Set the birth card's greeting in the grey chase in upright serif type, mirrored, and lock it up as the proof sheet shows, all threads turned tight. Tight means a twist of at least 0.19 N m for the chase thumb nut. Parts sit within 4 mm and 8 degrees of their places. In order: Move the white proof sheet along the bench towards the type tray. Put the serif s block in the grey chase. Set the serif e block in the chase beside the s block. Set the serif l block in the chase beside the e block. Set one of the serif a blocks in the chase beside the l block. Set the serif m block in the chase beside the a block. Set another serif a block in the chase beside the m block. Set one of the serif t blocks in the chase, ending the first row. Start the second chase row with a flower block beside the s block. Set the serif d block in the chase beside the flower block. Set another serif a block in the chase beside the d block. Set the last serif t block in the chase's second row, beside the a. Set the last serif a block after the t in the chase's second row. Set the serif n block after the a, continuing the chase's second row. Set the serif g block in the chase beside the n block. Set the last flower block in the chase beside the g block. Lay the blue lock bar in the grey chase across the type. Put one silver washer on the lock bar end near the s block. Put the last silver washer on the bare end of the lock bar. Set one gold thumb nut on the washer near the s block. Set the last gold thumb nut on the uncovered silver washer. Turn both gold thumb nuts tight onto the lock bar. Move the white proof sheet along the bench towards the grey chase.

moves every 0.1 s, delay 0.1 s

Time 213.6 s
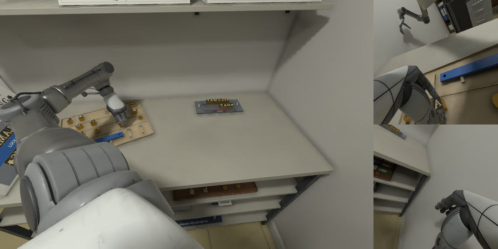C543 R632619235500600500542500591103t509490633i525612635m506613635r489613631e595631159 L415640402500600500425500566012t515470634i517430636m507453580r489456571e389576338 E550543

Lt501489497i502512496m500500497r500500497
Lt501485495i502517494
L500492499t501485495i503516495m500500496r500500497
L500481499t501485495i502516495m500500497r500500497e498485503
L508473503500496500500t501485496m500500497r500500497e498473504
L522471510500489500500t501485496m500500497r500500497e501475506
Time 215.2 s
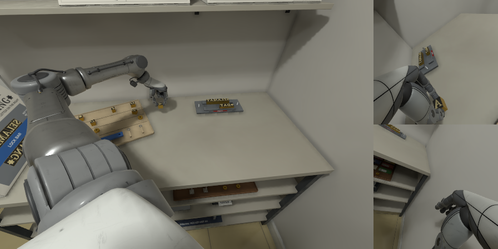C543 R632619235500600500542500591103t509490633i525612635m506613635r489613631e595631159 L467628427498600498404498474010t516468634i516432635m507452568r489454560e399563351 E550543

L566497513503466498500t501485495e526512520
L567497510503466498500t501484496
L568497508503465499500t501484496
L570497506503464499500t501484496
L571496503503464499500t501484495
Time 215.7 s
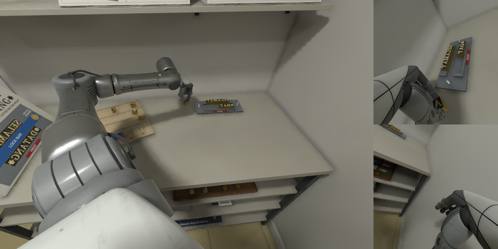C543 R632620235500600500542500591103t509490633i525612635m506613635r489613631e594632158 L501628435499600498438498422010t515468634i516432635m507452568r489453560e415572362 E550543

L571496502503465499500t501484495
L566497501502467500500t500484495
L558498500502471501500t500485495
L545501499502478501500t500485495
L529507498502486500500t500484495
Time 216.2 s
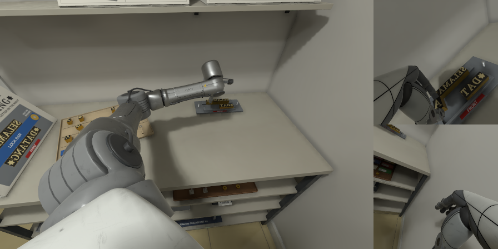C543 R631620235500600500542500591103t509490633i525612635m506613635r489613631e594632158 L535628437500600499494499400010t516468634i516432635m507452568r489453560e454592371 E550543

L515509498501493500500t500484496
L505505499501497500500t500484496
Lt500484496
Lt500484495
Lt500484495
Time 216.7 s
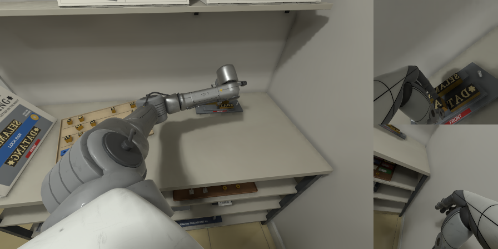C543 R631620235500600500542500591103t509490633i525612635m506613635r489613631e593632158 L543631437500600500508500400010t515468634i516432635m507452568r489453560e466595370 E550543

L499502499t500484495
L499508499t500484495
L498512499t500484495
L499512499t500485495
L500509498t500485495
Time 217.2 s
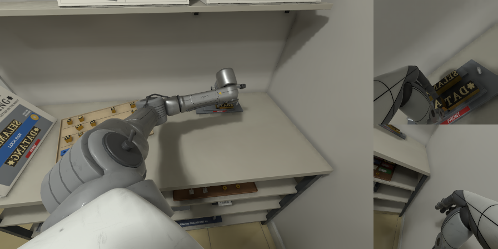C543 R631620235500600500542500591103t509490633i525612635m506613635r489613631e593632158 L542636437500600500508500400010t516468634i516432635m507452568r489453560e465597370 E550543

L502505497t500484495
L502502497t500484495
L501501498t500484495
Lt500485495
Lt500485495
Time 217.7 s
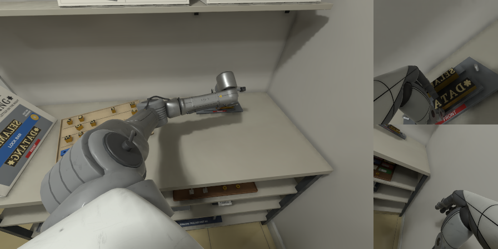C543 R631620235500600500542500591103t509490633i525612635m506613635r489613631e593632158 L543638436500600501508501400010t516468633i516432635m507452568r489453560e466598369 E550543

Lt500485496
Lt500485496
Lt500485496
Lt500492498i502508498
Lt500500499i500501500
Lt500501500i500499500
hold
Lt500501500i500500499
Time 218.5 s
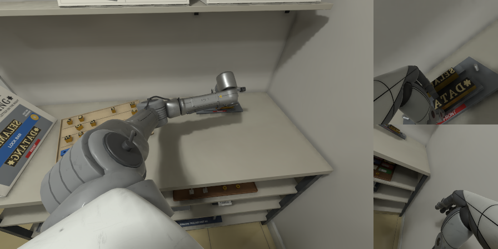C543 R631620235500600500542500591103t509490633i525612635m506613635r489613631e593632158 L543638436500600501508501400012t515469633i516430635m507452568r489453560e466598369 E550543

Lt500501500i500499500
Lt500502500i500498500
hold
Lm500500501
Lt500501500i500499500m500501506r500502505
Lt500501500i500498500m500502508r500503507
Lm500502508r500503507
L499494499t500501500m500502504r500501506
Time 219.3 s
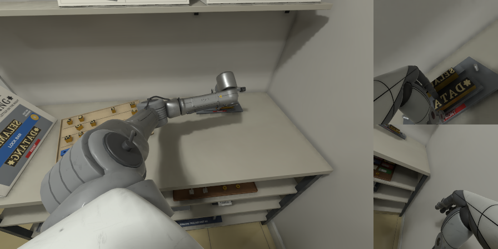C543 R631620235500600500542500591103t509490633i525612635m506613635r489613631e593632158 L543638436500600501508501400016t515472633i516427635m507453573r489455565e466598369 E550543

L499484499t500501501m499500502
L492474498500504500500m499500502r500500503e490486507
L480468497500509500500
L463468497499515500500m500499502
L450471497499520500500
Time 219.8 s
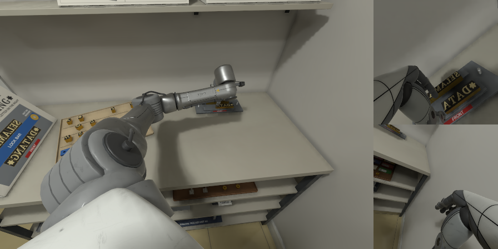C543 R631619235500600500542500591103t509490633i525612635m506613635r489613631e593631158 L539629436500600501502501400017t515473634i516425635m506454578r489457571e460593371 E550543

L442473496499523500500
L440474495499525500500m500499501
L440475495499526500500
L439477495499526500500
L438482494499526499500
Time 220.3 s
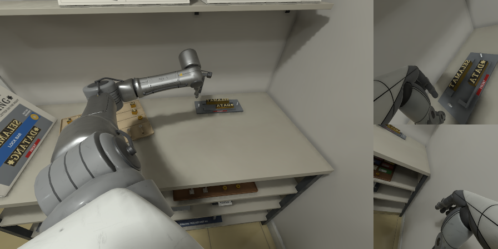C543 R632619235500600500542500591103t509490633i525612635m506613635r489613631e594632158 L511616434499600500461500408018t515473634i516425635m507453579r489457571e424577366 E550543

L437487494499527499500
L437492494500527500500e459467471
L438497494500527500500e468495473
L437505495499527500500e476517477
L436511496499526500500e484524483
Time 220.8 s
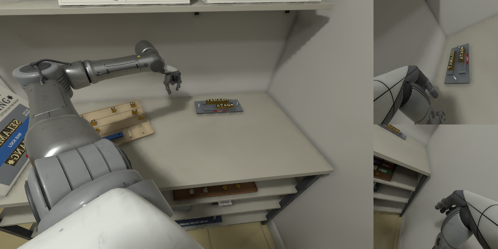C543 R632619235500600500542500591103t509490633i525612635m506613635r489613631e594632159 L479610432500600501423501437018t515473634i516425635m507453580r489457571e399560352 E550543

L438516495499526501500e490522487
L440520494499526501500e496519493
L441522494499525501500e501514499
L442523495499525501500
L447523495499523501500
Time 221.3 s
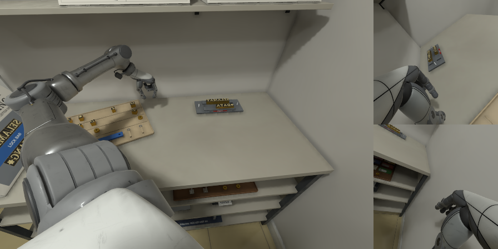C543 R632619235500600500542500591103t509490633i525612635m506613635r489613631e595631159 L447620429501600501402501479018t515473634i516425635m507453580r489457571e393571345 E550543

L454523496499519501500
L468522496500514501500
L482521497500508501500
L492515498
L498506498
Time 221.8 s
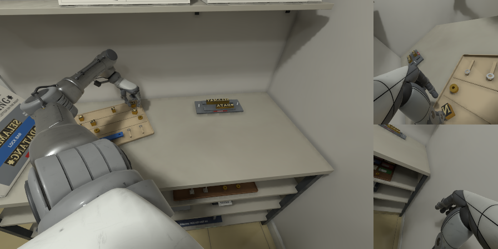C543 R632619235500600500542500591103t509490633i525612635m506613635r489613631e595632159 L427632428501600501400501509018t515473634i516425635m507453580r489457571e398577348 E550543

hold
hold
hold
L499504499
L499510499
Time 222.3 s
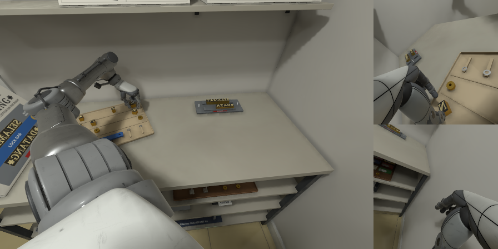C543 R632619235500600500542500591103t509490633i525612635m506613635r489613631e594632159 L426634428500600500400500509018t515473634i516425635m507453580r489457571e398577348 E550543

L499512498
L500510498500501500500
L500506499
L500502499
hold
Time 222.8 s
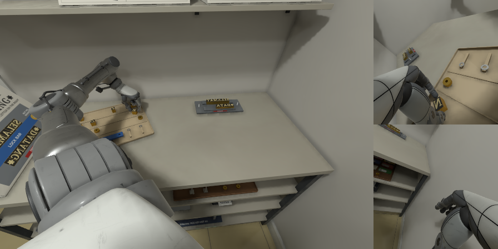C543 R632619235500600500542500591103t509490633i525612635m506613635r489613631e595632159 L426640428500600500400500510018t515473634i516425635m507453580r489457571e400580348 E550543

hold
Lt501498500
Lt501494500i500504500
hold
Lt501495500i500504500
Lt500500499i500504500
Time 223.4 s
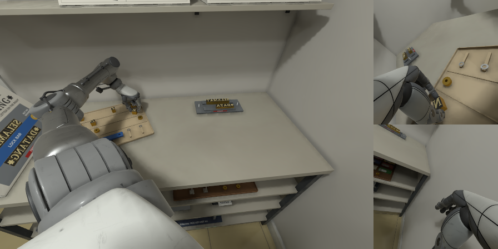C543 R632619235500600500542500591103t509490633i525612635m506613635r489613631e594632159 L426640428500600500400500510012t515469634i517428635m507453580r489457571e400580348 E550543

Lt500501500i500502500
Lt500493498i500505498r500500499
Lt501486497i501511497m500500497r500500497
L500497499t502482495i502516495
L500488499t501484495m500500496r500500497
L503478499500499500500t501484495i503516495m500500497r500500497
L513472499500494500500t501484495m500500497r500500497e491486494
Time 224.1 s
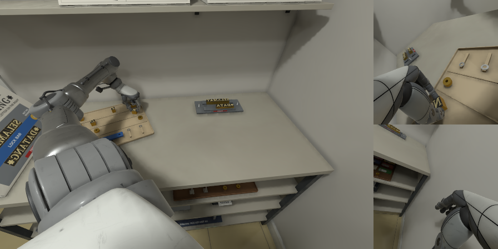C543 R632619235500600500542500591103t509490633i525612635m506613635r489613631e595631158 L426638428500600500400500510008t516466634i516430635m507453577r489457568e400580348 E550543

L527471500500487500500t501484495m500500497r500500497e488487491
L544481501500480500500t501484495m500500497r500499497e489493491
L556491503500475500500t501484495m500500497r500499497e493498493
L562497504501473499500t501484495m500500497r500499497e496498496
L564498504501472499500t501484495m500500497
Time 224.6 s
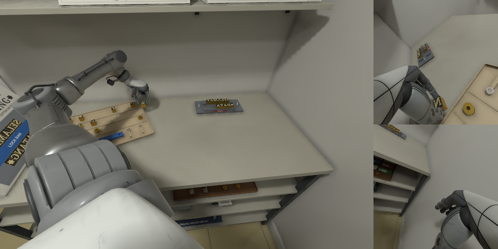C543 R632619235500600500542500591103t509490633i525612635m506613635r489613631e595631159 L443628429499600499402499483008t516466634i517430635m507453572r489456563e395574345 E550543

L564498503501471498500t501484495m500499497r500499498
L564497503502471498500t501484495
L564498502502472499500t501484495r500498499e518500517
L564497503502472499500t501484495e527515521
L564497504502472499500t501484495e536529523
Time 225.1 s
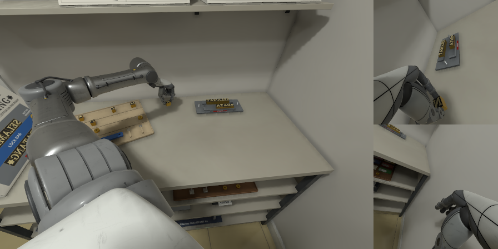C543 R632619235500600500542500591103t509490633i525612635m506613635r489613631e595631159 L476628431499600499423498436009t516466634i517430635m507452568r489454560e399570351 E550543

L565498504502472499500t501484495
L565497504502472499500t501484495
L565497504502471499500t501484495
L565496503501471499500t501484495
L563497503501473500500t501484495
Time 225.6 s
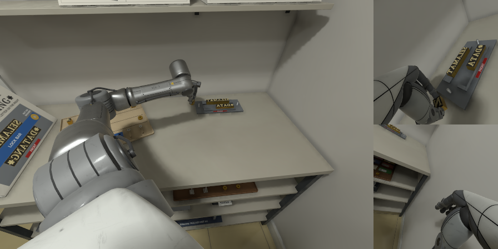C543 R632619235500600500542500591103t509490633i525612635m506613635r489613631e594632159 L509628434500600499465499406009t516466634i517430635m507452568r489453560e425588363 E550543

L556497503501476500500t501484495
L548499501502480501500t501484495
L532505500502486501500t501484495
L518510500501492500500t501484495
L507508500t501484495
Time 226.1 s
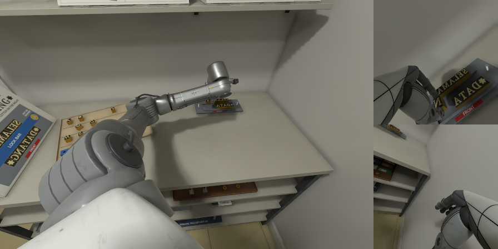C543 R631620235500600500542500591103t509490633i525612635m506613635r489613631e593632158 L535629436500600500504500400009t516466634i517430635m507452568r489453560e458597369 E550543

L502502499t501484495
Lt501484495
Lt501484495
L500499499t501484495
L500505499500498500500t501484495
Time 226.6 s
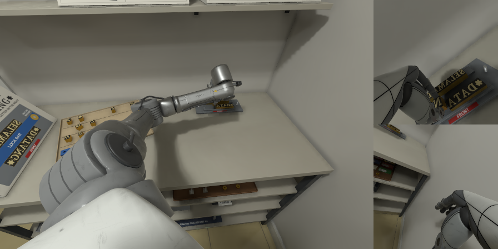C543 R631619235500600500542500591103t509490633i525612635m506613635r489613631e594632158 L538631436501600500507500400009t516466634i517430635m507452568r489453560e461598369 E550543

L499511499t501484495
L499513499500498501500t501484495
L499511498t501484495
L501507497t501484495
L502504497t501484495
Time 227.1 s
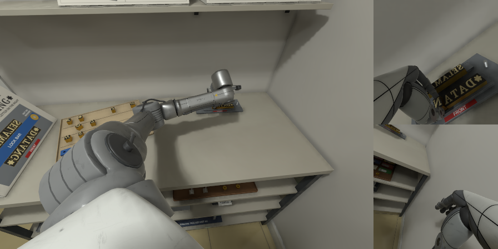C543 R631619235500600500542500591103t509490633i525612635m506613635r489613631e594632158 L537637435500600500510500400009t516466634i517430635m507452568r489453560e462601367 E550543

Lt501484495
L500500498t501484495
Lt501484495
Lt501484495
Lt501484495
Lt501484495
Lt501488497i501512497
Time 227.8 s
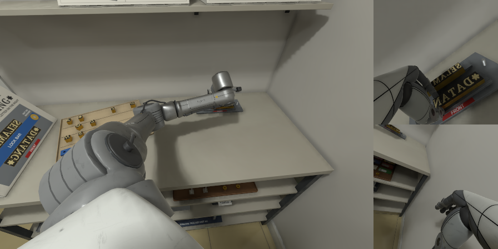C543 R631619235500600500542500591103t509490633i525612635m506613635r489613631e594632158 L538638435500600500509500400009t516466634i517430635m507452568r489453560e463602367 E550543

Lt500496499i500504499
Lt500501500i500499500
hold
Lt500501500
L500499499t500501500i501500500
Lt499503500i500498500
hold
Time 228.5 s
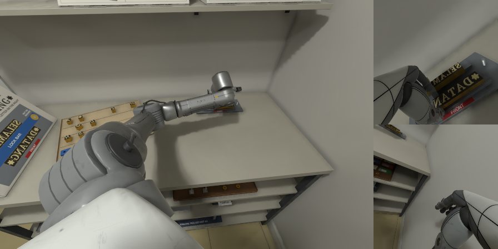C543 R631619235500600500542500591103t509490633i525612635m506613635r489613631e594632158 L538638435500600500509500400012t516467634i517427635m507452568r489453560e463602367 E550543

hold
Lt500503500m500501504r500502504
Lm500501506r500501505
Li499501500m500500506r500501506
Lt500501500i499500500m500500507r500501506
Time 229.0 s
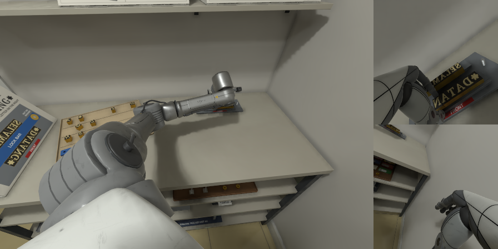C543 R631619235500600500542500591103t509490633i525612635m506613635r489613631e594632159 L538638435500600500509500400016t515472634i517425635m507453571r489455563e463602367 E550543

Lt500501500m500500506r500501505
L499497499m500501504r500502504
L498487499m500500502r500501502
L495478498500501500500m500500501
L480476495500502500500e478489504
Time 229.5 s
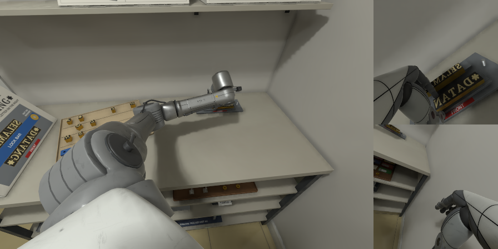C543 R631619235500600500542500591103t509490633i525612635m506613635r489613631e594632158 L538636435500600500509500400017t515473634i516425636m507453579r489457571e463601367 E550543

L462481491500503500500
L445489488500504500500
L437496486500505500500
L434499486499506500500
L433499485499506500500e431482478
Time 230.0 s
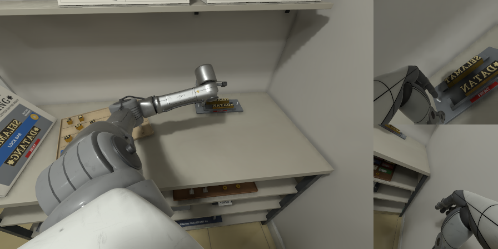C543 R631619235500600500542500591103t509490633i525612635m506613635r489613631e594631159 L517628431500600501503501400017t515473634i516425636m507453579r489457571e439597365 E550543

L433499485499506500500e433478474
L433499484499505500500e436477469
L434500484499505500500
L434499485500505501500
L434500485500506501500
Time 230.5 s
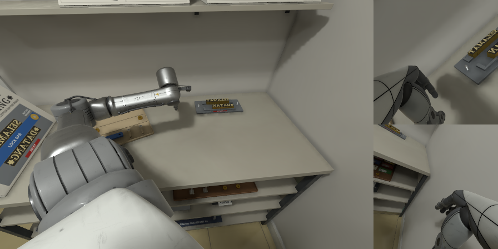C543 R632619235500600500542500591103t509490633i525612635m506613635r489613631e594632159 L482629423501600500493500400017t515473634i516425636m507453579r489457571e404586350 E550543

L434499485499506501500
L434499485499505500500
L434499485500505500500
L434500484500505501500
L434500484500505501500
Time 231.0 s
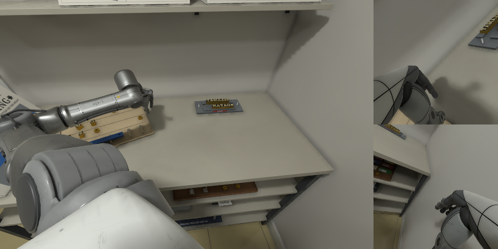C543 R632619235500600500542500591103t509490633i525612635m506613635r489613631e594632159 L448629416501600500482500402017t515473634i516425636m507453579r489457571e382582325 E550543

L435499485500505501500e480494457
L435499486500505501500e489513459
L435499485500505500500e496525463
L434500485500505500500e499523468
L434500485500506501500e501518475
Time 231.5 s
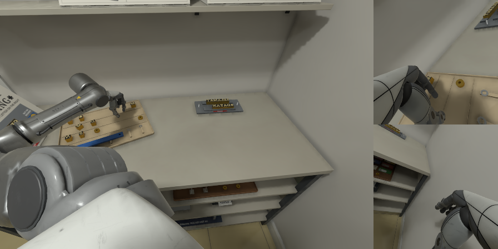C543 R632619235500600500542500591103t509490633i525612635m506613635r489613631e595632159 L413628408501600501472501404017t515473634i516425636m507453579r489457571e373586302 E550543

L435500484499506501500e500510481
L435499484499505501500e499504487
L437499485500505501500e500504493
L443501487500505501500e500501498
L452504489499504501500
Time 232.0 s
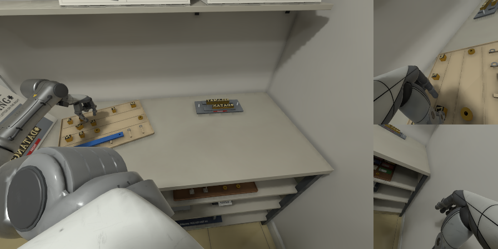C543 R632619235500600500542500591103t509490633i525612635m506613635r489613631e595632159 L378629401501600501463501407017t515473634i516425636m507453579r489457571e373592292 E550543

L469510493
L485515496500501501500
L496511498
hold
L501499499500500500500
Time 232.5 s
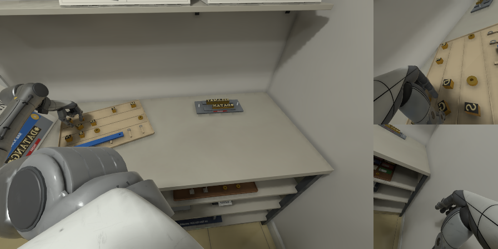C543 R632619235500600500542500591103t509490633i525612635m506613635r489613631e595632159 L363634398500600500459500409017t515473634i516425636m507453579r489457571e374592293 E550543

hold
L500499499
L500500499
L500504500
L500508500
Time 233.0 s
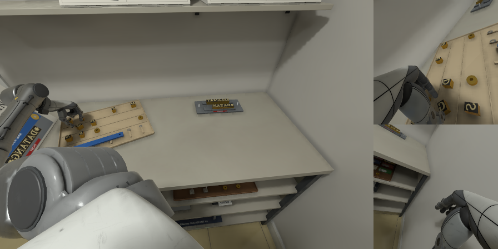C543 R632619235500600500542500591103t509490633i525612635m506613635r489613631e595632159 L363635398500600500459500409017t515473634i516425636m507453579r489457571e374592293 E550543

L500510499
L500510499
L500506499
L500503499
hold
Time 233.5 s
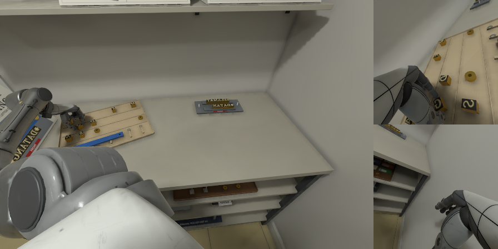C543 R632619235500600500542500591103t509490633i525612635m506613635r489613631e595632159 L363640398501600500459500409017t515473634i516425636m507453579r489457571e375594293 E550543

hold
hold
Lt500497500i500504500
Lt501496500i500505500
Li500506500
Lt500497500i500506500
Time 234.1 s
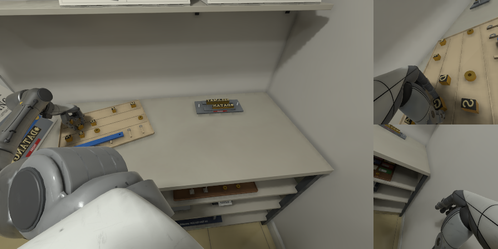C543 R632619235500600500542500591103t509490633i525612635m506613635r489613631e595632159 L363640398500600500459500409013t515470634i516429636m507453579r489457571e375595293 E550543

Lt500497500i500506500
Lt500497499i501505498
Lt501490497i502510496m500500498r500500498
Lt501484495i502515494m500500496r500500497
L500492499t501483495i502515495r500500497
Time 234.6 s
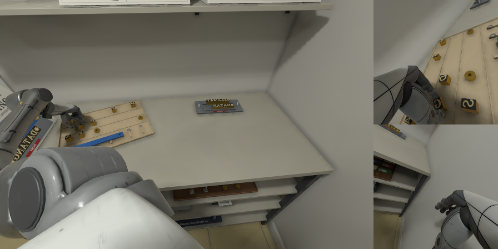C543 R632619235500600500542500591103t509490633i525612635m506613635r489613631e595632159 L363640398500600500459500409010t515469634i517432635m507453579r489457570e375595293 E550543

L501481499t501484495m500500497r500500497
L509473500t501484496m500500497r500500497
L522471503500499500500t501484496m500500497r500500497
L539477508500497500500t501484496m500500497r500499497
L553488512500495500500t501484495m500500497r500499497
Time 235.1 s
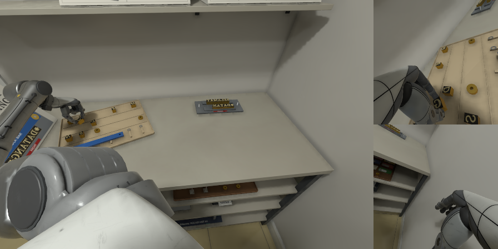C543 R632619235500600500542500591103t509490633i525612635m506613635r489613631e595632159 L370630399500600500460500408009t515468634i517432635m507453573r489456565e374591293 E550543

L562496514500494500500t501484495m500500497r500499497
L564499514500495500500t501484495m500500497
L565499513500495499500t501484495m500499497r500499498
L564498513501495499500t501484495
L564498513501495499500t501484495r500498499
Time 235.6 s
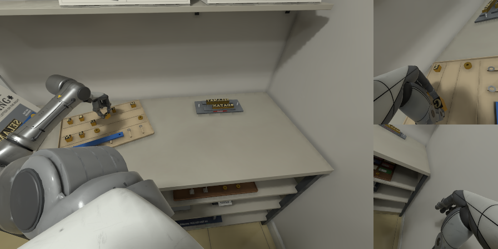C543 R632619235500600500542500591103t509490633i525612635m506613635r489613631e595632159 L402628407500600500469500405010t516468634i516432635m507452568r489455561e376595298 E550543

L564498513500495499500t501485495
L564498513500495499500t501485495
L564498513501495500500t501484495
L564497513501495500500t501484496
L564497513500494499500t501484496
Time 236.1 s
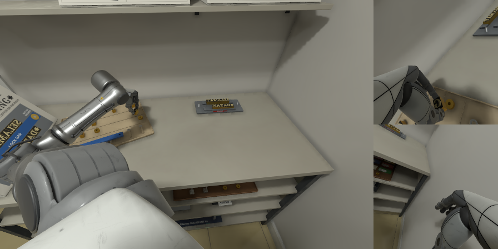C543 R632619235500600500542500591103t509490633i525612635m506613635r489613631e595632159 L436628414500600500479500402010t516468633i516432635m507452568r489453560e385602315 E550543

L563498513500494499500t501484496
L563498514501495500500t501484495
L563498513501495500500t501484495
L563497513500495499500t501484495
L564497513500495499500t501484495
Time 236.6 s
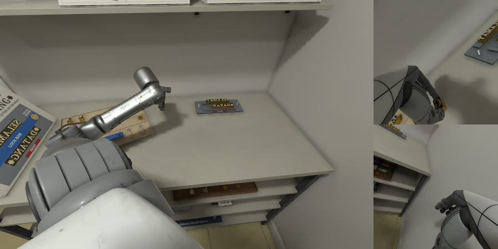C543 R632619235500600500542500591103t509490633i525612635m506613635r489613631e594632159 L470628422500600500489500401010t516468634i516432635m507452568r489453560e403605337 E550543

L564497513501495500500t501484495
L563497513501495500500t501484495
L563497513500495499500t501484495
L564498512500495499500t501484495
L563498512501495499500t501484495
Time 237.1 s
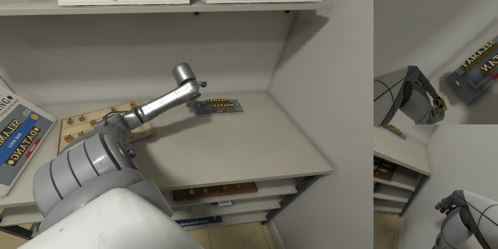C543 R632619235500600500542500591103t509490633i525612635m506613635r489613631e594632159 L504627429500600499499499400010t516468634i516432635m507452568r489453560e431607356 E550543

L559499512501495499500t501484495
L552500510501496499500t501484495
L540503507501497499500t501484495
L524510504501498500500t501484495
L511511501t501484495
